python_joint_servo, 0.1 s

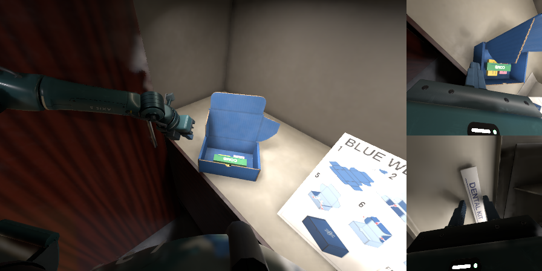R joints 92 74 -123 61 -69 75 -77, 362 -598 22, -18 12 -98, -83 52 22, 39. L joints 104 48 -119 109 -107 41 -113, 522 152 129, 45 -31 -84, -14 -95 27, 0. Torso joints 490. Base. Head 12 42. Camera 111 17 524, 72 15 -67, 20 -98 0
right.servo_j([1.599, 1.299, -2.155, 1.064, -1.206, 1.307, -1.347])
right.gripper.move(0.039)
left.servo_j([1.809, 0.832, -2.076, 1.911, -1.874, 0.710, -1.977])
left.gripper.move(0.000)
torso.move(0.490)
base.move(0.000, 0.000, 0.000)
head.move(0.201, 0.739)

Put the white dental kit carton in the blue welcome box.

right.servo_j([1.591, 1.298, -2.154, 1.058, -1.194, 1.307, -1.355])
right.gripper.move(0.035)
left.servo_j([1.809, 0.831, -2.075, 1.910, -1.873, 0.711, -1.977])
